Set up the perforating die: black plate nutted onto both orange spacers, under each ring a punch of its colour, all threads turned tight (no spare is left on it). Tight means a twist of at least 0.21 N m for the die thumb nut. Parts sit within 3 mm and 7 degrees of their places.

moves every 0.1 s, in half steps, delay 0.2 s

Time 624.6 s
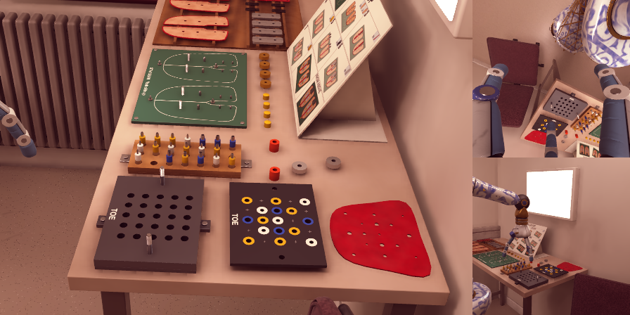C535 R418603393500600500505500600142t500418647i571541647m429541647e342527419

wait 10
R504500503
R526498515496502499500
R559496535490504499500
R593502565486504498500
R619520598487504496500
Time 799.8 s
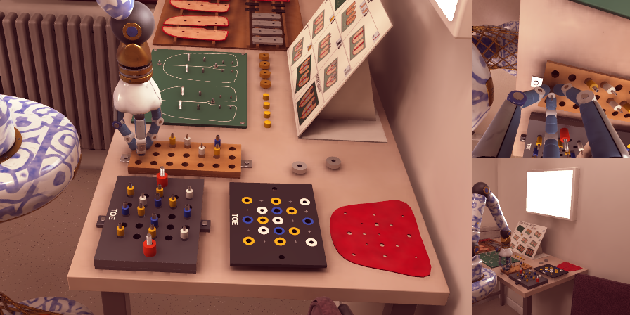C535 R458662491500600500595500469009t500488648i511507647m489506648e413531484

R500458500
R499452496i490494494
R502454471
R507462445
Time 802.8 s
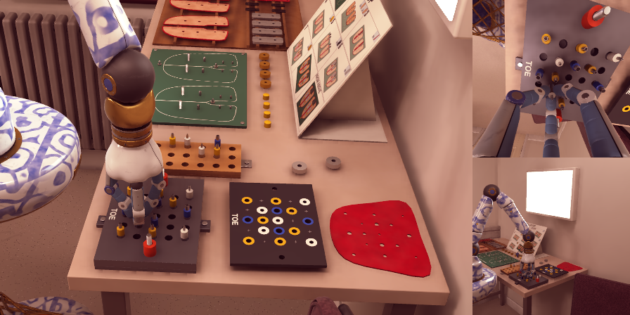C535 R464658436500600500595500469007t500489646i511506646m490506646e422534469

R500510500
R500508500t500505498i492496496m507497497
R500504500
Rt500506497i491496495m508497496
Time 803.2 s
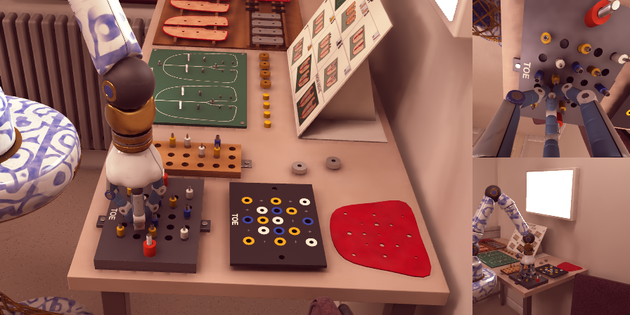C535 R464661436500600500595500469007t500490646i511506646m490506646e424535468

R500500500i489495494m510496495
hold
hold
Ri489494494
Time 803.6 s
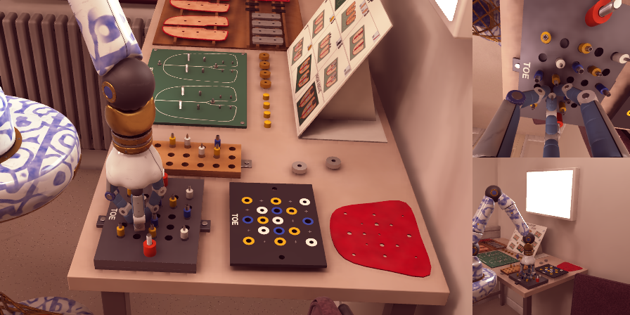C535 R464661436500600500595500469007t500490646i511506646m490506646e424535468

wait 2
Rt500504498i494497497m505498498
Rt500501500i499500500m501500500
Rt500499500i501500500m499500500
Rt500498500i501501500m499501500
Rt500498500i502501500m498501500
Rt500498500
Rt500498500m498501500
Rt500497500m499500500
Rm499500500
hold
R500488500
R500462500
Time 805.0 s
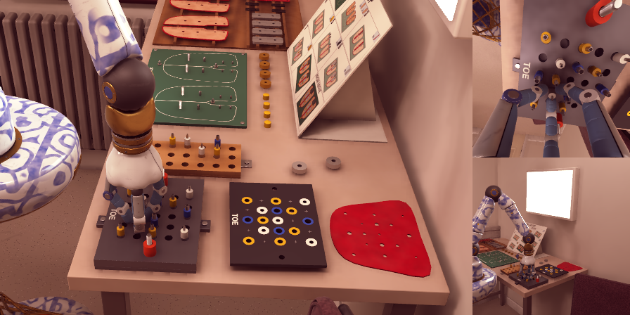C535 R464661436500600500595500469015t500485647i514508647m487508646e424535468

R502448516
R506458550
R510476579
R514486595
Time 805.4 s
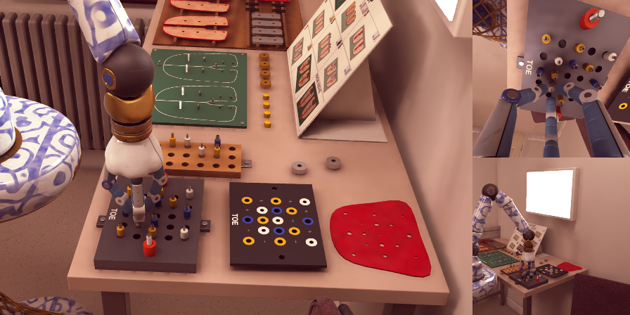C535 R464654437500600500595500470016t500484647i514508647m486508646e419532470

R515492601
R514496605
R514498607
R516498607
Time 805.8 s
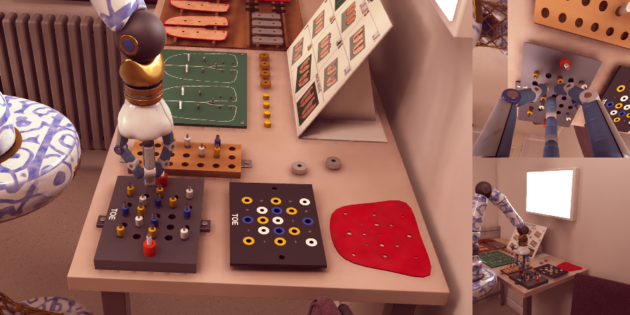C535 R467651456500600499595500469016t500484647i514508647m486508646e413530475

R516502605
R516504605
R515508597
R513512583
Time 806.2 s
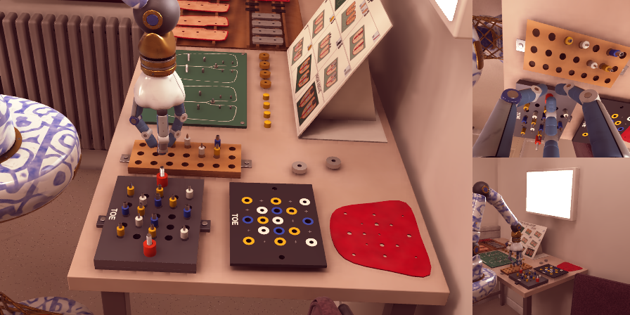C535 R470651479500600499595500469016t500484647i514508647m486508646e412530482

R508522561
R504534530
R503538506
R502532498
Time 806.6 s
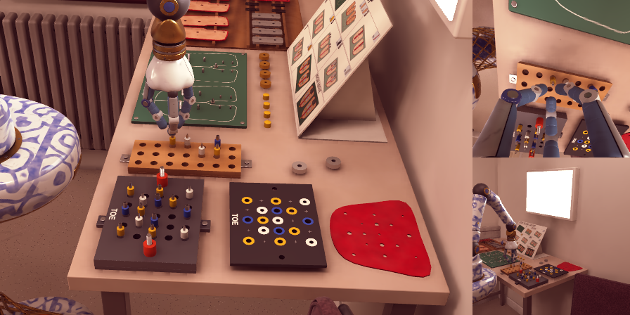C535 R473654497500600499595500469016t500484647i514508647m486508646e416533489

R500522498
R498514498
hold
R500502500
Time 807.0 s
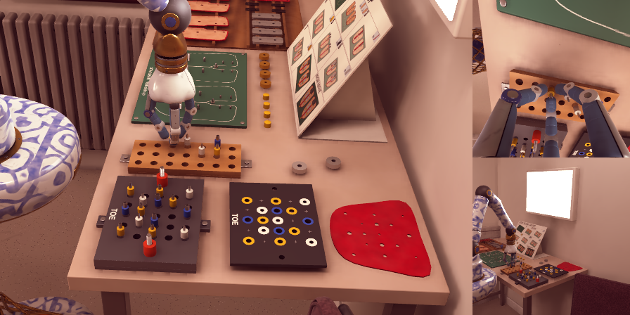C535 R473661498500600500595500469016t500484647i514508647m486508646e421535491

hold
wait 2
R500500498t500505500i495497500m504498500
R499502496
Rt500505500m504498500
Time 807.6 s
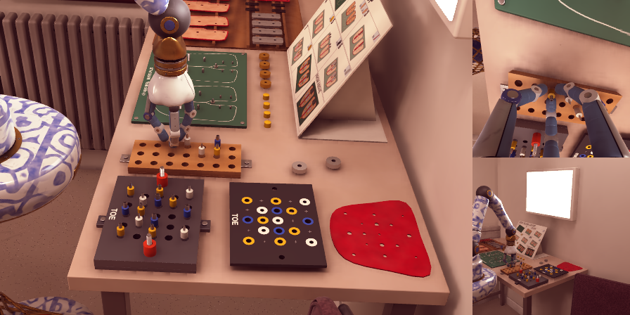C535 R473662498500600500595500469016t500484647i514508647m486508646e421536492

Rt500501500i498499499m501500500
R500498500t500503498i494497496m505497497
R502492500t500507496i490494494m509495495
R502462500t500509495i488493493m512493493
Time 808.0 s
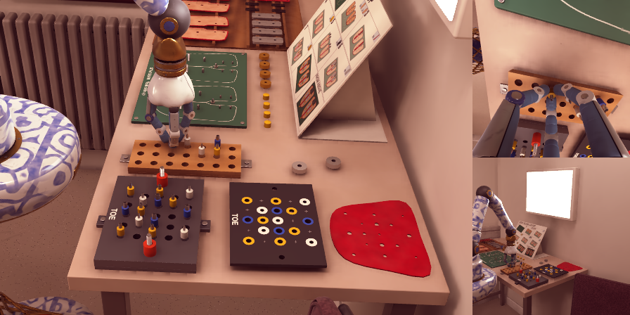C535 R473662498500600500595500469009t500488647i511506648m489507647e422536491

R499436494
R500440466500508502500m511494494
R506460435500518502500
R509478410500524500500
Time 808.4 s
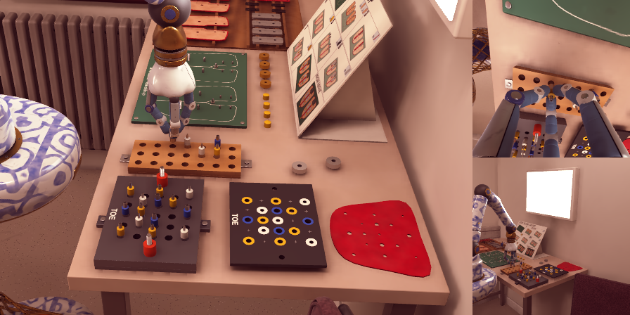C535 R473654497501600500595499470007t500489646i510506646m490506646e417533489

R505488399500524500500
R505494395500524500500
R507496396498524500500e514504484
R509498396498524500500
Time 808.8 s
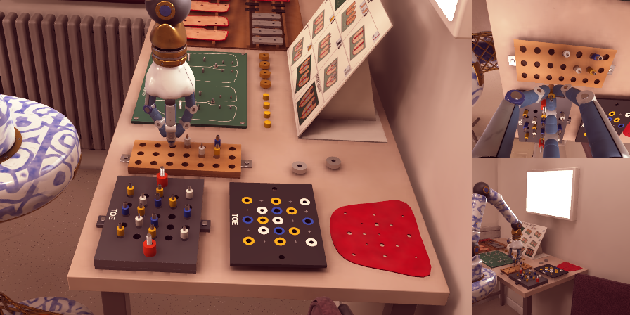C535 R474648480500600501589500455007t500489646i510506646m490506646e414531482

R509500396498524500500
R507504394498524500500
R505506399498524500500
R507510410500524500500
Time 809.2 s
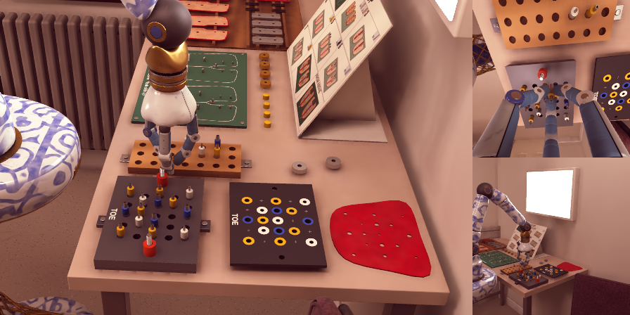C535 R475648457500600501580500440007t500489646i510506646m490506646e418532478

R507516427500520500500
R503524459498512500500
R500530488
R500526500
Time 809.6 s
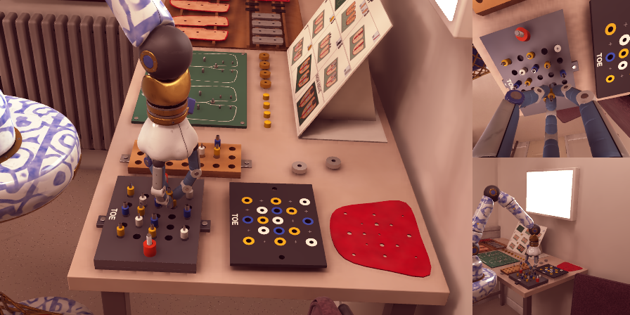C535 R477650438500600501569501427007t500489646i510506646m490506646e425535472

R500518500
R500512500
hold
R500502500
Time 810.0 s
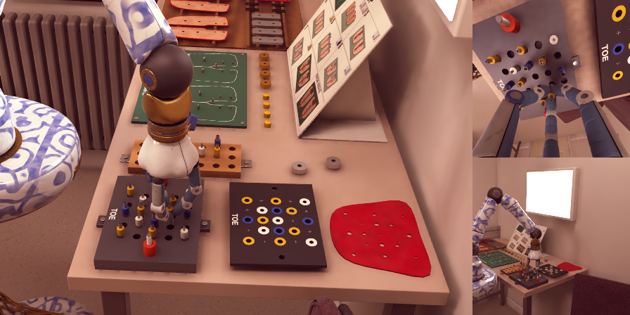C535 R477656436499600500567501426007t500489646i510506646m490506646e429537472

hold
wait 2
R500502500
R500504500
R500506498
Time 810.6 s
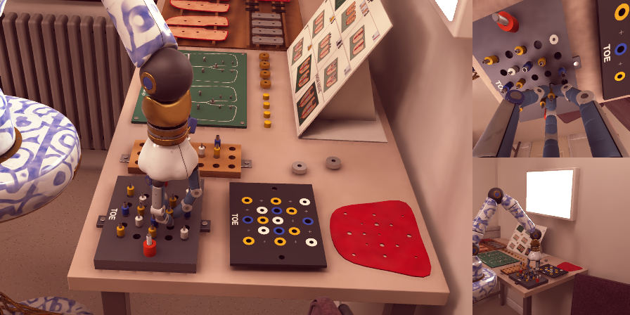C535 R477657436500600500567500426007t500489646i510506646m490506646e430538472

R500510498
R500512500
R500512502
R500510500
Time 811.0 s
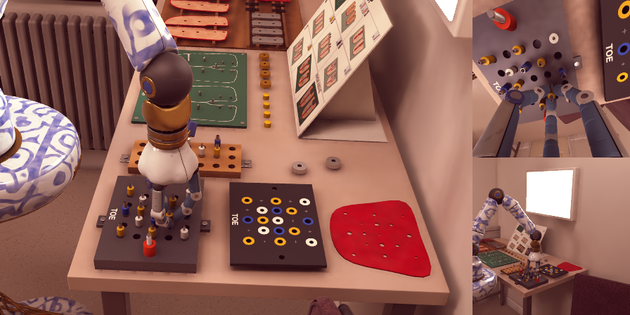C535 R477659436500600500567500426007t500489646i510506646m490506646e431538471

R500510500
R500508500
hold
hold
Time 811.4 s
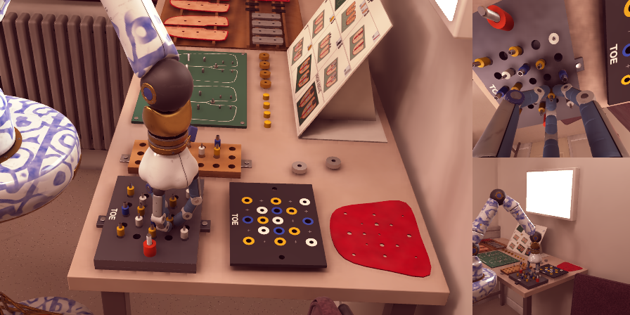C535 R477661436500600500567500426007t500489646i510506646m490506646e433539471

Rt500506497i492496496m508495495
Rt500502499i497499499m503498499
Rt500499500i501500500m499500500
Rt500499500i501501500m499501500
Rt500498500i502501500m498501500
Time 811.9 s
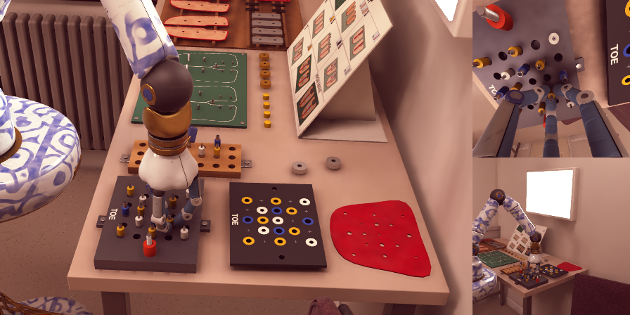C535 R477661436500600500567500426008t500489646i510506647m489506646e433539471

Rt500498500m498501500
Rt500498500i502501500m498501500
hold
R500494500t500499500
R500470500t500499500
R501446504500502500500
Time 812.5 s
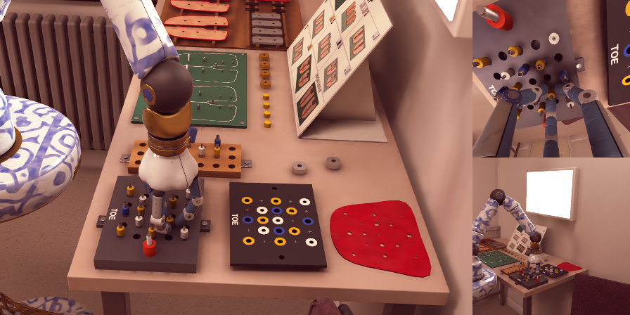C535 R477661436500600500567500426014t500485646i513507647m486508647e433539471

R506446529500516500500
R511462557500530500500
R516476579500538500500
R517486588500540500500
